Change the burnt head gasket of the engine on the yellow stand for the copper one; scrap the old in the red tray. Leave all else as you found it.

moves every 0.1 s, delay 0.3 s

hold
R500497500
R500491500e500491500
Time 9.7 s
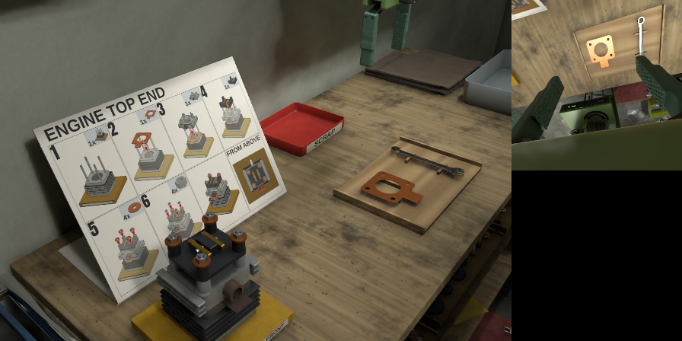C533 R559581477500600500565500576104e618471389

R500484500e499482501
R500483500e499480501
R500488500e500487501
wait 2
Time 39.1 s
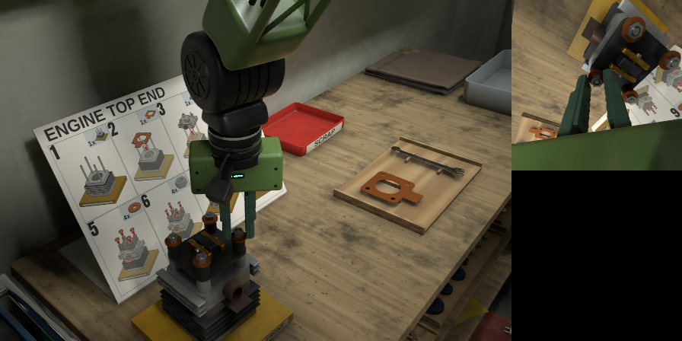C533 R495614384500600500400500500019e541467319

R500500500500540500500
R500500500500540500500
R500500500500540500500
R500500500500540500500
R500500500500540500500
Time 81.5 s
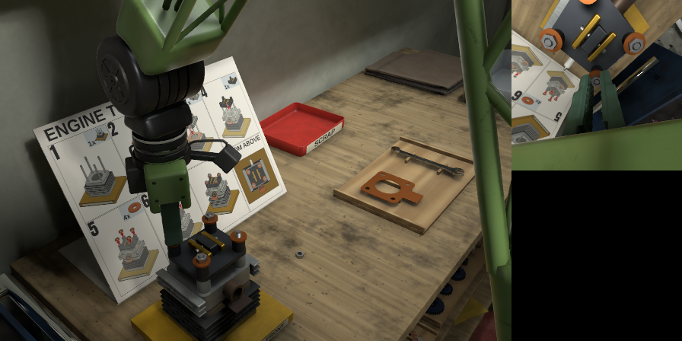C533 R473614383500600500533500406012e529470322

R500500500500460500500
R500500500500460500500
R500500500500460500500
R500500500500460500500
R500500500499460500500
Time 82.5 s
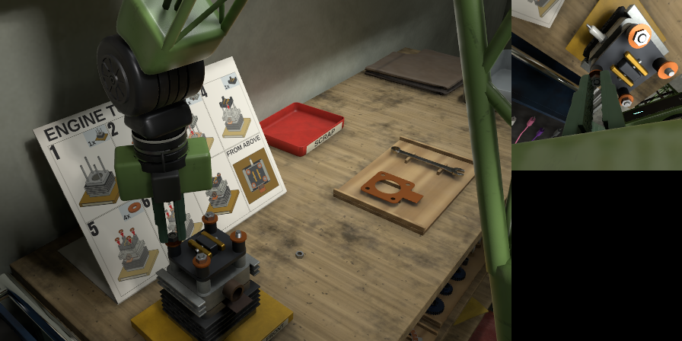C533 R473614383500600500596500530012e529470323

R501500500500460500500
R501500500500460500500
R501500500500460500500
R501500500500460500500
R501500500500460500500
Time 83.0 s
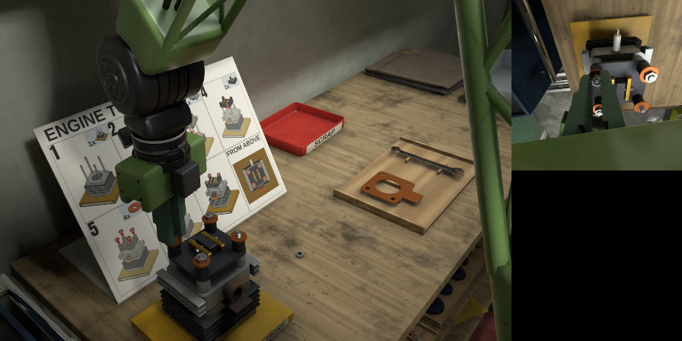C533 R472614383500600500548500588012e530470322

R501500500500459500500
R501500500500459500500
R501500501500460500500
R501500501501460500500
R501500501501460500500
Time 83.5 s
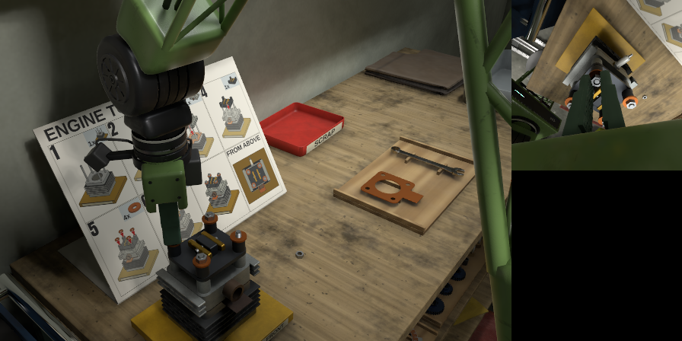C533 R472614382500600500473500596012e530470322

R501500501500460500500
R501500501500460500500
R501500501501460500500
R501500501501459500500
R501500501500459500500
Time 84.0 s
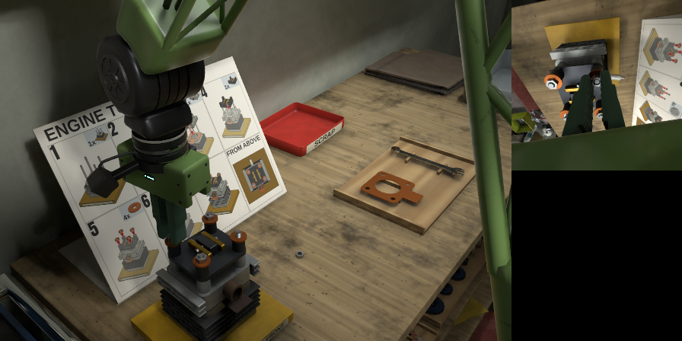C533 R473614382500600499414500551012e530470322

R501500501500460500500
R500500501500462500500
R500500501501465500500
R500500501501476500500
hold
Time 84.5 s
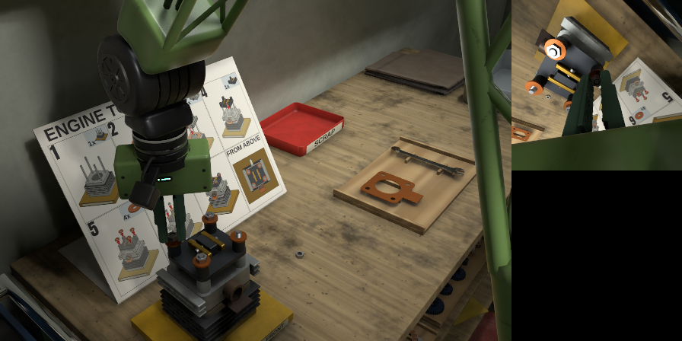C533 R473613382500600499403500477012e530470322

hold
R500500501500500500510
R500500501500500500507
hold
hold
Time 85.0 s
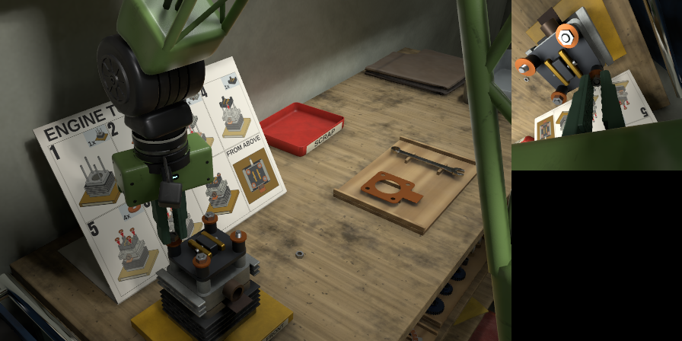C533 R473613382500600500413500451012e530470322

R500500500500501500500
R500500500500513500500
R500500500500529500500
R500500500500538500500
R500500500500540500500
R500500500500540500500
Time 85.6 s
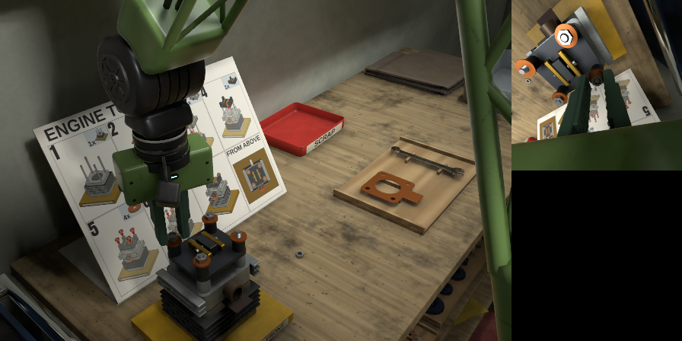C533 R473613383500600500409500458019e530470322

R500500500500540500500
R500500500500540500500
R500500500500540500500
R500500500500540500500
R500500500500540500500
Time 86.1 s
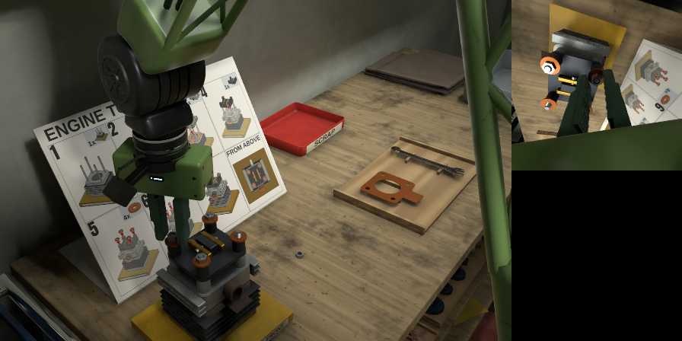C533 R473613383500600500405500530019e530470322

R500500500500541500500
R500500500500541500500
R500500500500540500500
R500500500500540500500
R500500500500540500500
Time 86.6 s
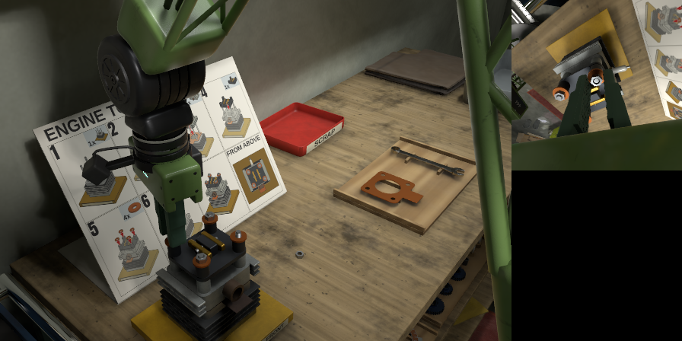C533 R473613383500600500453500588019e530470322

R500500500499540500500
R500500500499540500500
R500500500500540500500
R500500500500540500500
R500500500500540500500
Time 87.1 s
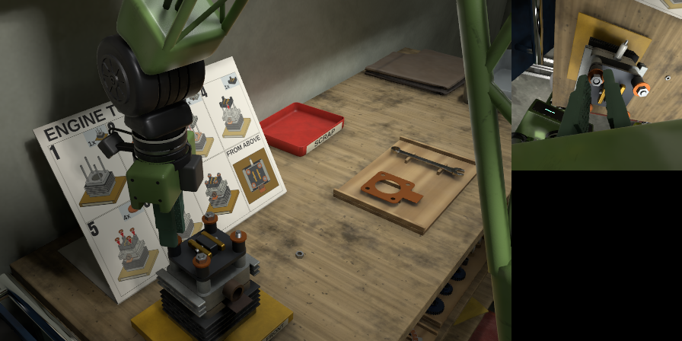C533 R473613383500600500527500596019e530470322

R500500500500541500500
R500500500500541500500
R500500500500540500500
R500500500500540500500
R500499500500540500500
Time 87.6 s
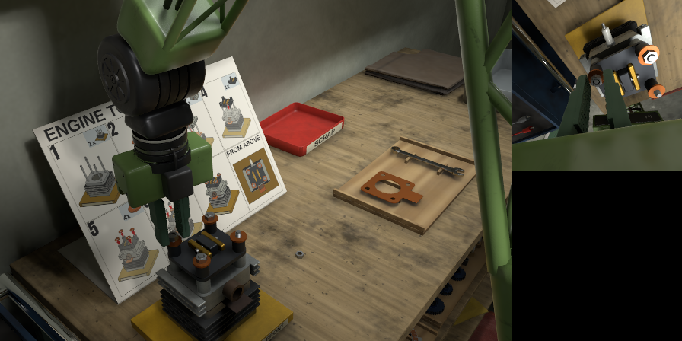C533 R473613383500600500586500550019e530470322

R500500500500540500500
R500500500500540500500
R500500500500540500500
R500500500500540500500
R500500500500541500500
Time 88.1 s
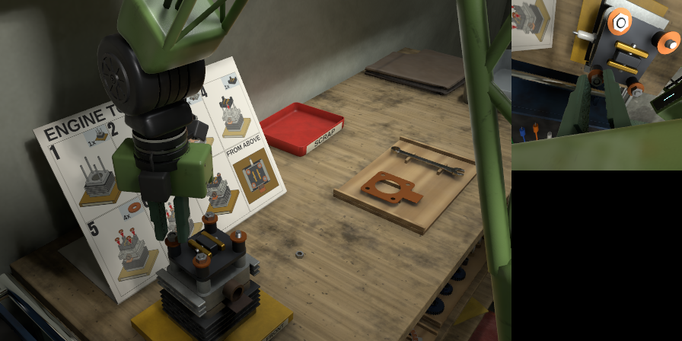C533 R473613383500600500597500476019e530470322

R500500500500541500500
R500500500500540500500
R500500500500539500500
R500500500500536500500
R500500500500529500500
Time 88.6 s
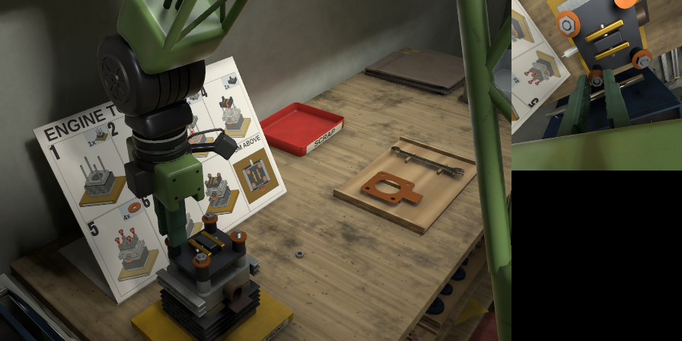C533 R473613383500600500553500415019e530470322

R500500500500515500500
R500500500500504500500
hold
R500500500500500500481
hold
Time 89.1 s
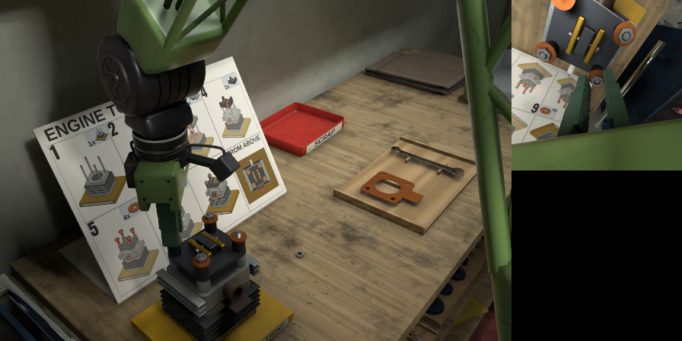C533 R473613383500600500499500400019e530470322

hold
hold
hold
hold
R500500500500493500500
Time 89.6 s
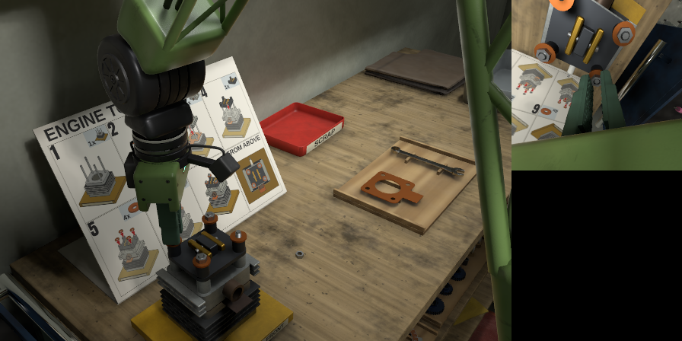C533 R473613383500600500499500400012e530470322

R500500500500478500500
R500500500500465500500
R500500500500460500500
R500500500500460500500
R500500500500460500500
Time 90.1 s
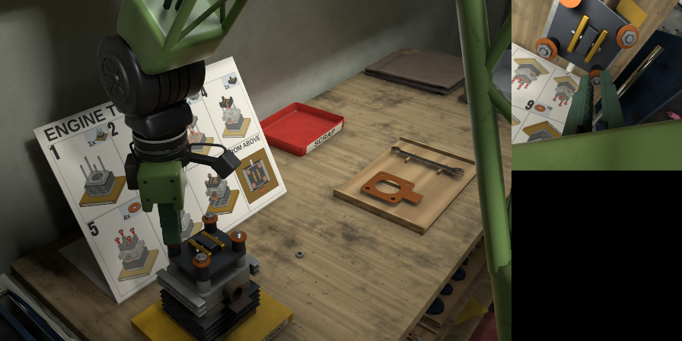C533 R473613383500600500514500401012e530470322

R500500500500460500500
R500500500500460500500
R500500500500460500500
R500500500500460500500
R500500500500459500500
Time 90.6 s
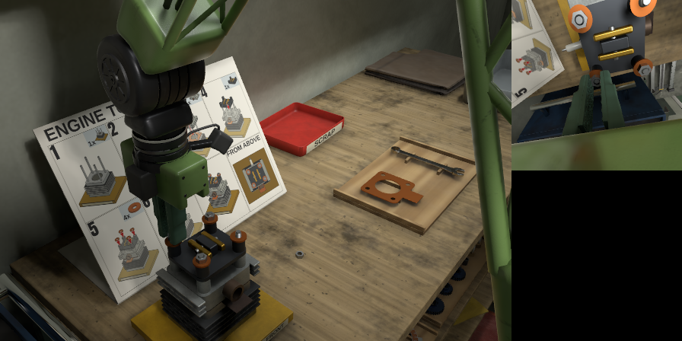C533 R473613383500600500579500438012e530470322

R500500500500459500500
R500500500500460500500
R500500500500460500500
R500500500500460500500
R501500500500460500500
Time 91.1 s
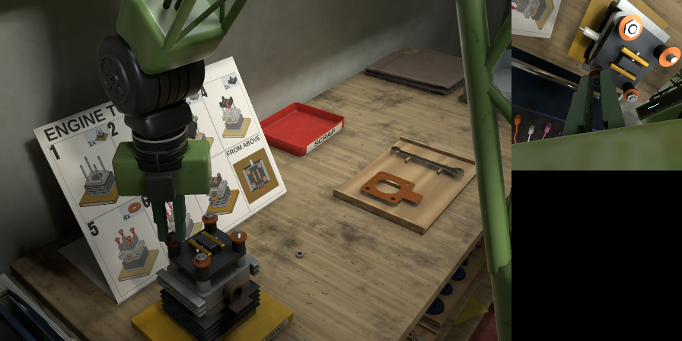C533 R473613383500600500599500511012e530470322

R501500500500460500500
R501500500500460500500
R501500500500460500500
R501500500500459500500
R501500500500459500500
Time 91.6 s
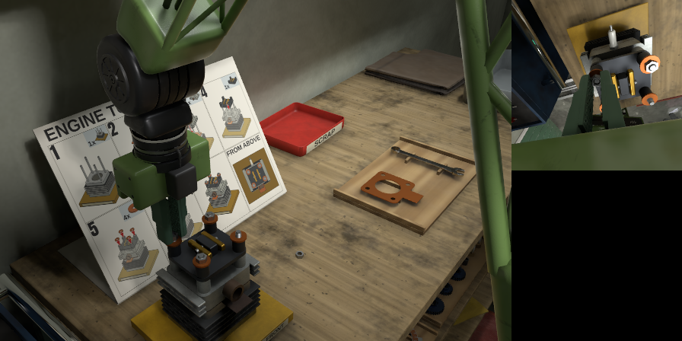C533 R473613383500600500564500576012e530470322

R501500500500460500500
R501500500500460499500
R501500500501460499500
R501500501500460500500
R501500501500460500500
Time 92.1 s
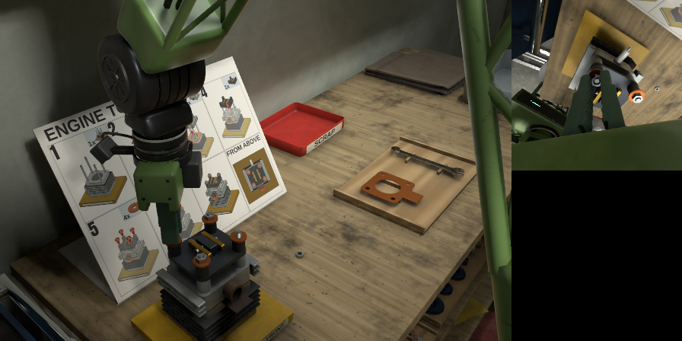C533 R472613383499600500493500600012e530470322

R501500501500460500500
R501500501500459500500
R501500501500459500500
R501500501501460500500
R501500501501460500500
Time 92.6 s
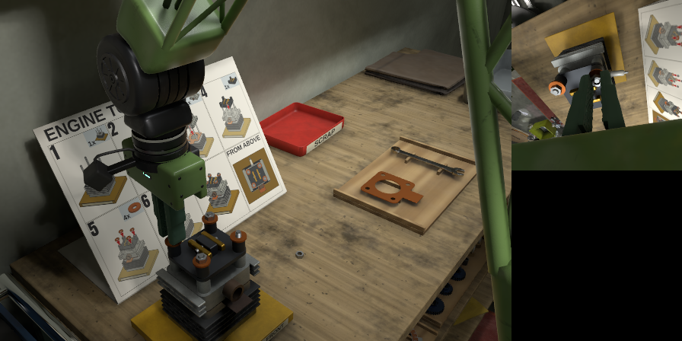C533 R473613382500600500426500567012e530470322

R500500501500460500500
R500500501500460500500
R500500501500462500500
R501500501500467500500
R500500501501479500500
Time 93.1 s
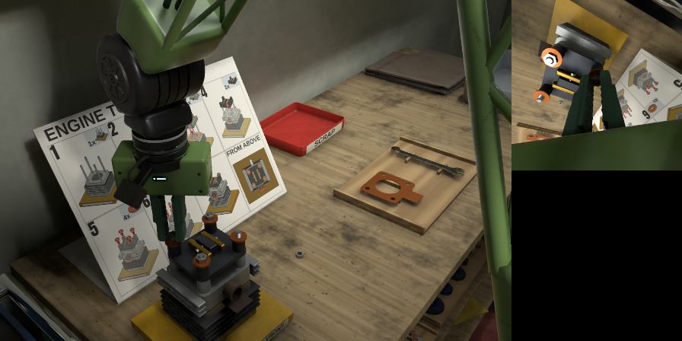C533 R473613382500600500400500496012e530470322

hold
R500500501500499500500
hold
hold
R500500500500500500500
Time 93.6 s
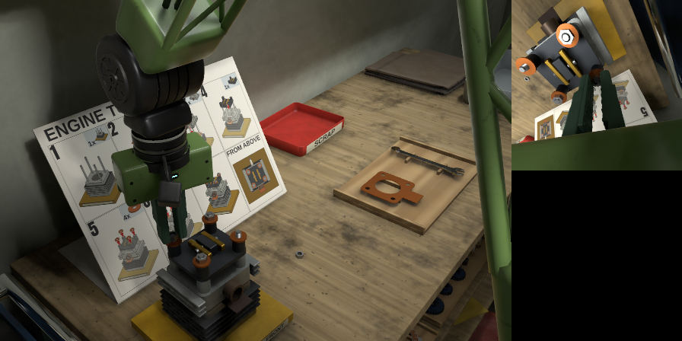C533 R473613382500600500413500450012e530470322

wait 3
R500500501500500500510
R500500501500500500507
R500500500
hold
R500500500500501500500
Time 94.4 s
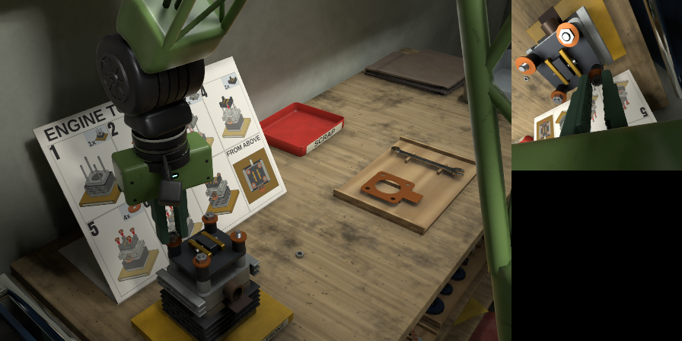C533 R473613383500600500413500450020e530470322

R500500500500512500500
R500500500500527500500
R500500500500535500500
R500500500500538500500
R500500500500540500500
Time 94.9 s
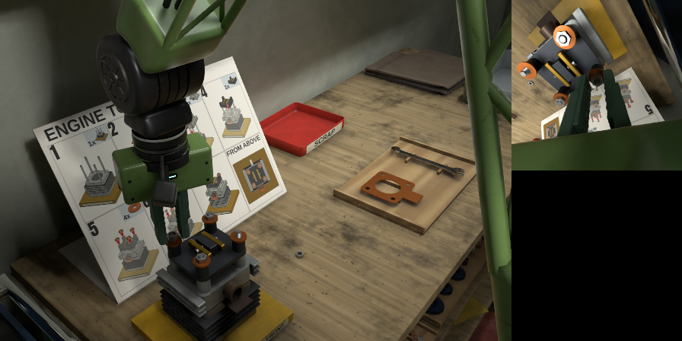C533 R473613383500600500408500462019e530470322

R500500500500541500500
R500500500500540500500
R500500500500540500500
R500500500500540500500
R500500500500540500500
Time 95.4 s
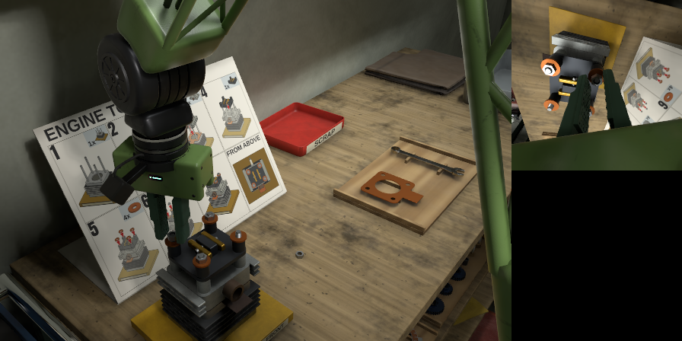C533 R473613383500600500406500535019e530470322

R500500500500540500500
R500500500500540500500
R500500500500541500500
R500500500500541500500
R500500500500540500500
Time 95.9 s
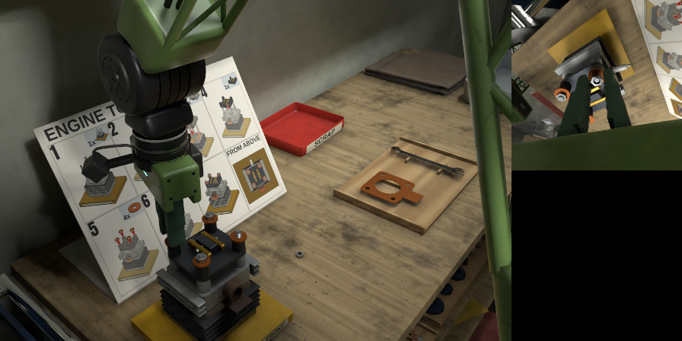C533 R473613383500600500456500590019e530470322

R500500500500540500500
R500500500500540500500
R500500500500540500500
R500500500499540500500
R500500500499540500500
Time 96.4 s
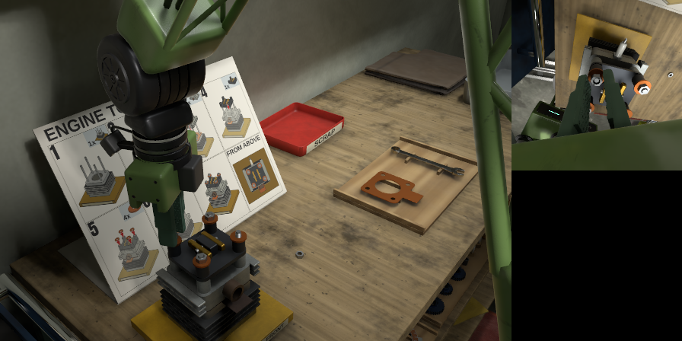C533 R473613383500600500531500595019e530470322

R500500500500540500500
R500500500500540500500
R500500500500541500500
R500500501500541500500
R500500500500540500500
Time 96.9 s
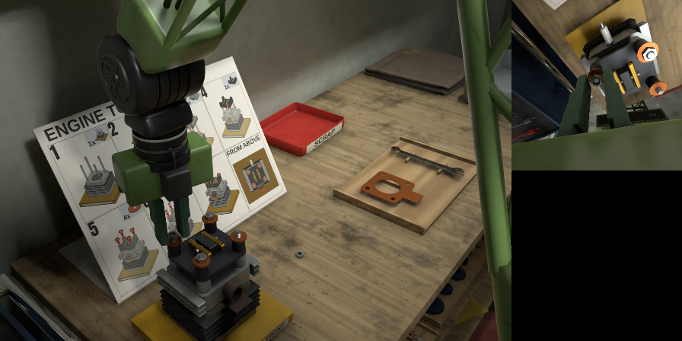C533 R473613382500600500588500547019e530470322

R500500500500540500500
R500500500500540500500
R500500500500540500500
R500500500500540500500
R500500500500540500500
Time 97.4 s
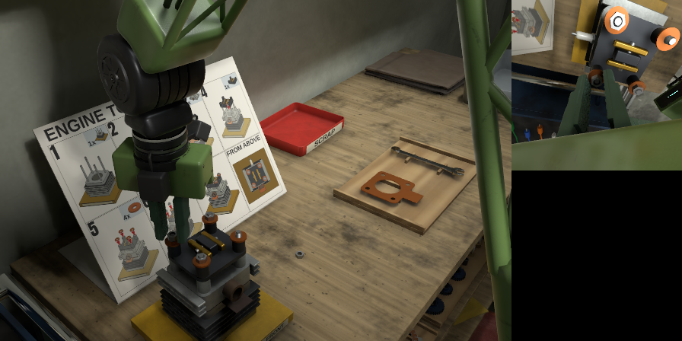C533 R473613383500600500596500472019e530470322

R500500500500540500500
R500500500500541500500
R500500500500540500500
R500500500500537500500
R500500500500531500500
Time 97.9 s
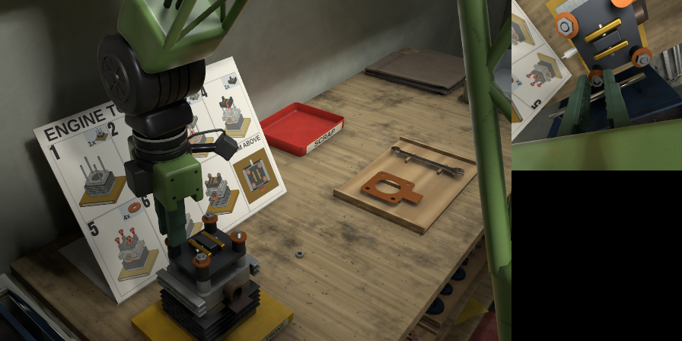C533 R473613383500600500550500413019e530470322

R500500500500518500500
hold
hold
R500500500500500500481
hold
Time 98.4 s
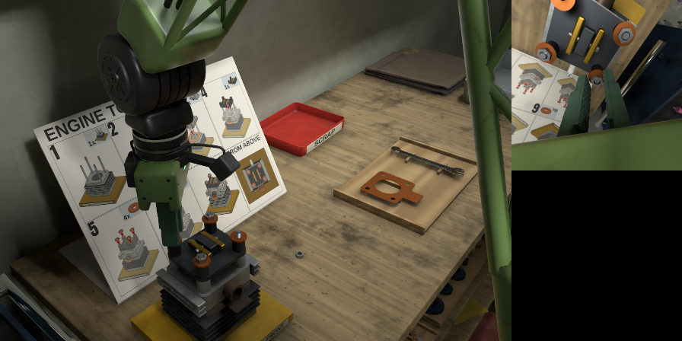C533 R473613383500600500499500400019e530470322

hold
hold
hold
hold
R500499500500496500500
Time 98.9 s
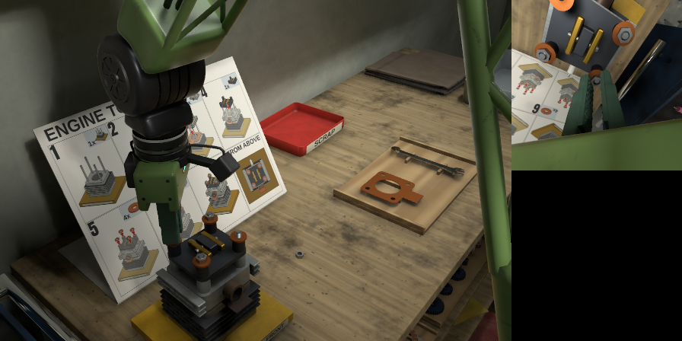C533 R473613383500600500499500400012e530470322

R500499500500481500500
R500499500500467500500
R500499500500461500500
R500499500500460500500
R500499500500459500500
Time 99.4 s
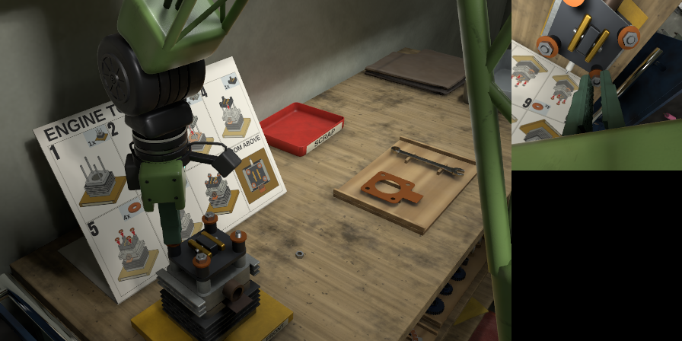C533 R473613383500600500518500402012e530470322

R500499500500459500500
R500499500500460500500
R500499500500460500500
R500499500500460500500
R500499500500460500500
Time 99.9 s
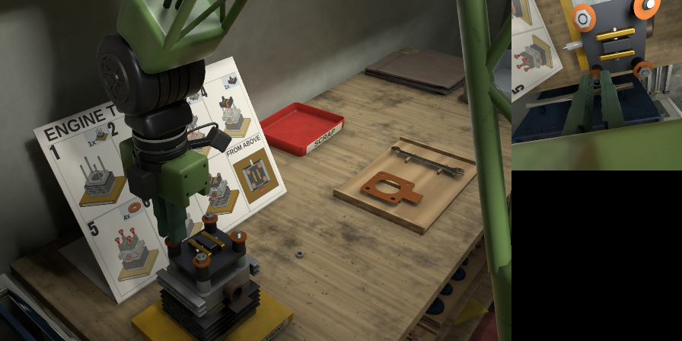C533 R473613383500600500582500442012e530470322

R500499500500460500500
R500499500500460500500
R500499500500460500500
R500499500500459500500
R501499500500459500500
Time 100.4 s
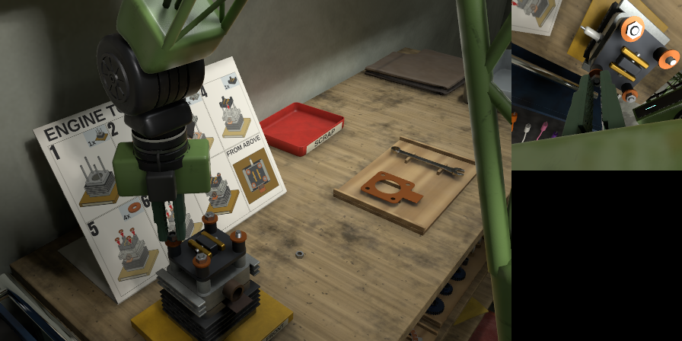C533 R473613383500600500599500515012e530470322

R501499500500460500500
R501499500500460500500
R501499500500460500500
R501499500500460500500
R501499500500460500500
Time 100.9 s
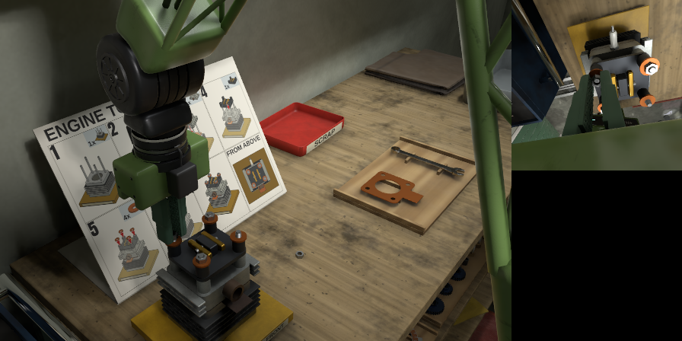C533 R473613383500600500561500580012e530470322

R501499500500460500500
R501499500500460500500
R501499500500459500500
R501499501500459500500
R501499501501460500500
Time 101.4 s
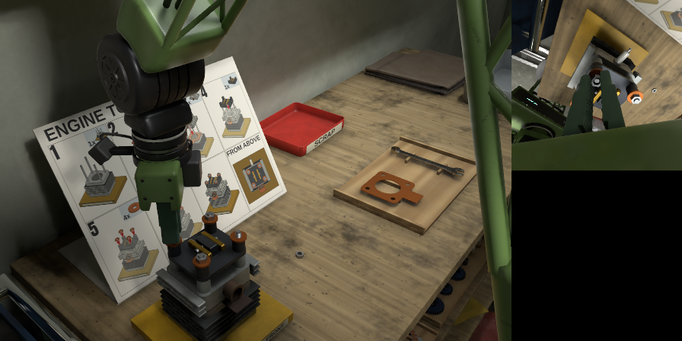C533 R472613383500600500489500599012e530470322

R501499501501460500500
R501499501500460500500
R501499501500460500500
R501499501501460500500
R501499501501460500500
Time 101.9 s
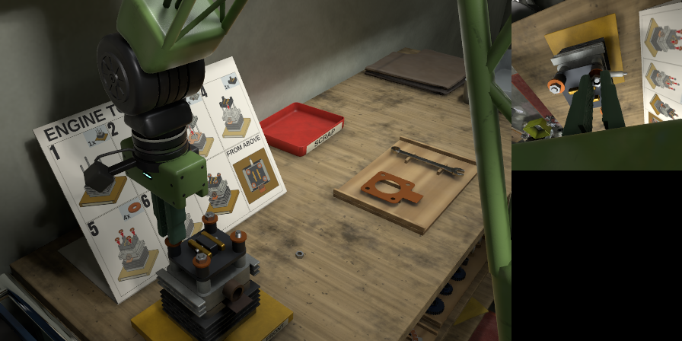C533 R473613382500600500423500563012e530470322

R501499501500462500500
R500499500500471500500
R500500501500486500500
R500500501500496500500
hold
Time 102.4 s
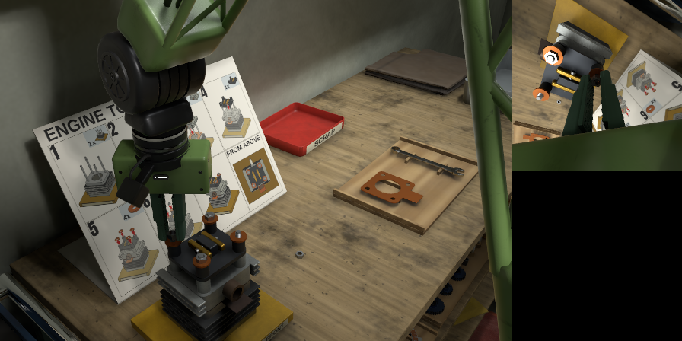C533 R473613383500600500400500496012e530470322

hold
R501494501501502500500
R502487502501505500500
R508484509500514500500
R514487517499524500500
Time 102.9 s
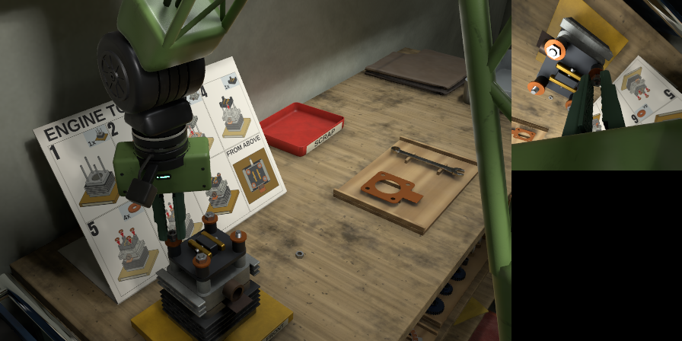C533 R473613383500600500401500488012e530470322

R521492525500531500500
R525496530500536499500
R526503532500538499500
R527508532500539499500
R526513530501539500500
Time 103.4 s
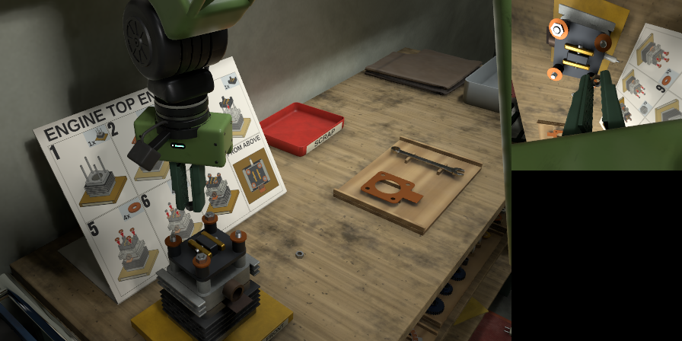C533 R480606391499600500404499528012e535468321

R524518529501538500500
R523523527500538499500
R521527525500538499500
R518531522501539500500
R515534518501539500500
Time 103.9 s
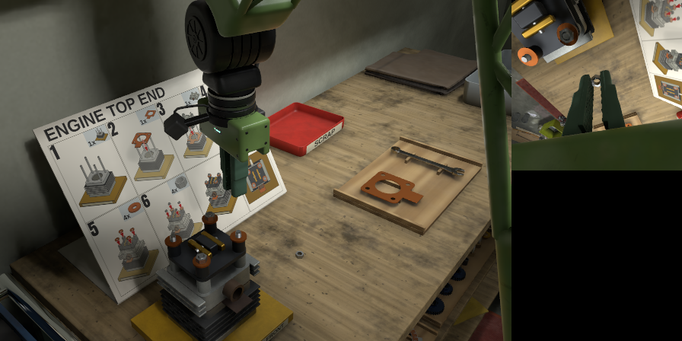C533 R494613408500600500448500585012e537471333

R513537515500538500500
R510539513500538500500
R508540510500539500500
R506541507500538500500
R504539504501535499500
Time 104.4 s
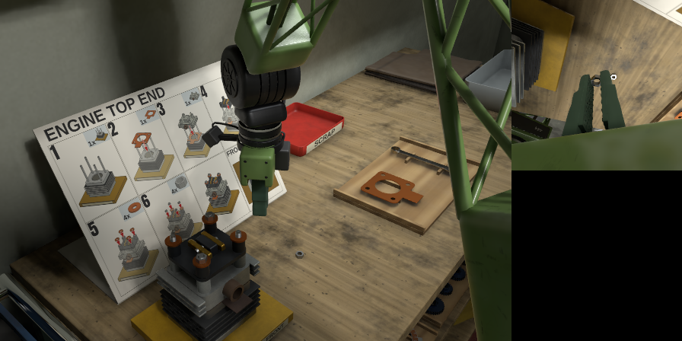C533 R503631418500600500519500598012e535478350

R502534503501532499500
R501526501500524500500
R501519500500516501500
R500513500500508500500
R500510500
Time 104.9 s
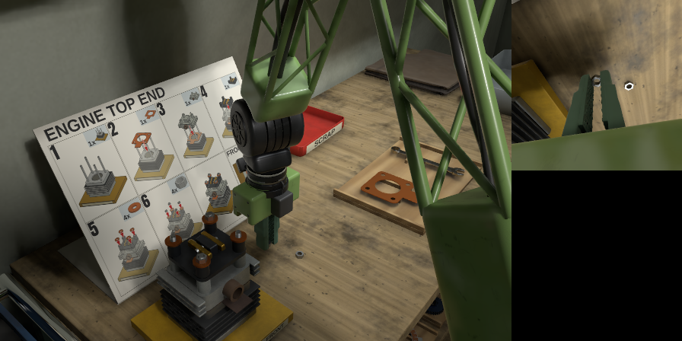C533 R505652421501600500575500566012e529488367

R500505500500500500500
R500501500500500501510
R500500500500500500507
hold
R500500500
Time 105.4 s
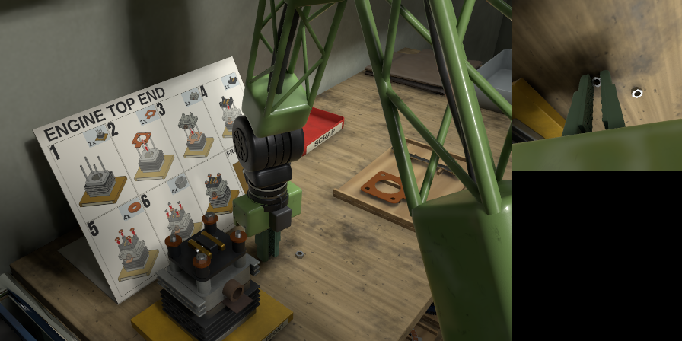C533 R505657421500600500581500558012e527492373

hold
hold
hold
hold
hold
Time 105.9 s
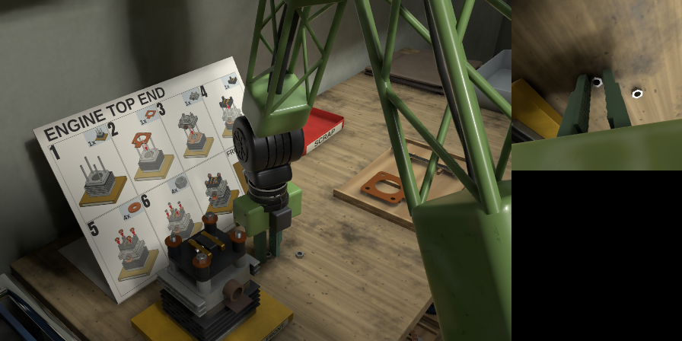C533 R505657421500600500581500558019e527492373

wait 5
R500493500
R500485500500502500500
R500473499500511500500
R499465498500521500500
R498456495500527500500
R496453492500530500500
R494453487500531500500
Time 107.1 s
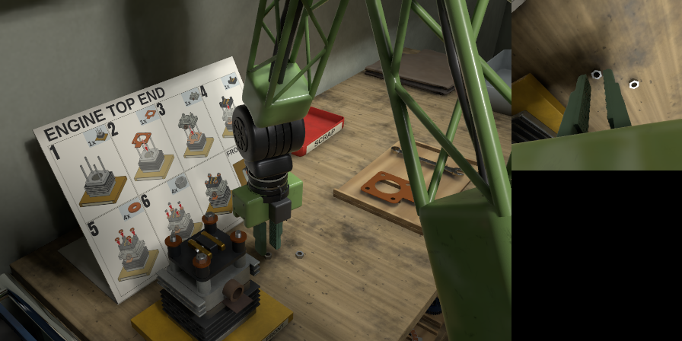C533 R505651421500600500585500552019e529488368

R492454483500531500500
R490457478500532500500
R489461474500532500500
R486465469499531500500
R484470464499531500500
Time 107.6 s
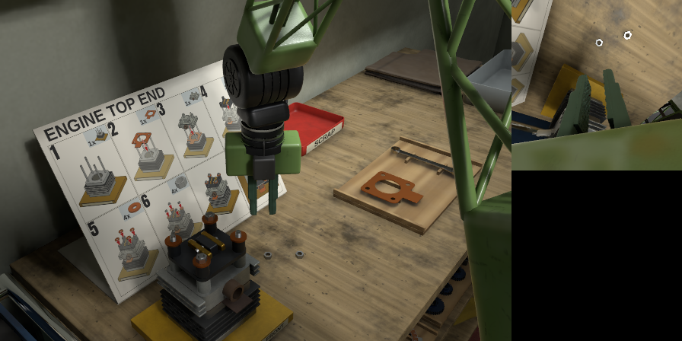C533 R502626416500600500600500499019e536476347

R482477460500532500500
R481482458500532500500
R480489457499531500500
R480495458499530501500
R482502461500527501500
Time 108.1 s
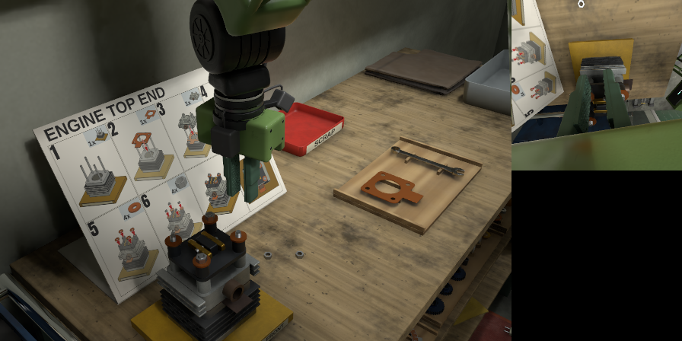C533 R495608398500600501581500442019e541468324

R485507466500524500500
R489510476499518500500
R494510487499512501500
R498507495499506501500
R499503498500502500500
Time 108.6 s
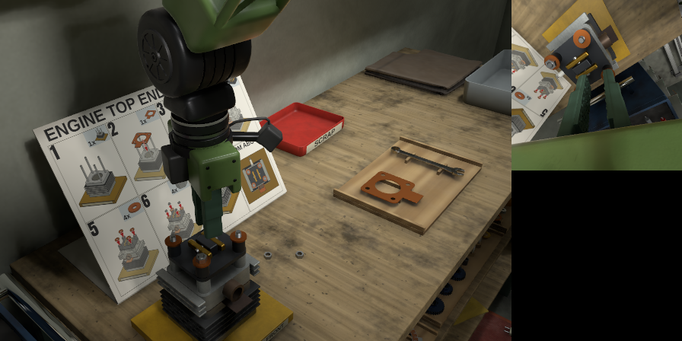C533 R485606376501600501540500408019e541465312

hold
hold
R500505501
R500511501
R500513501
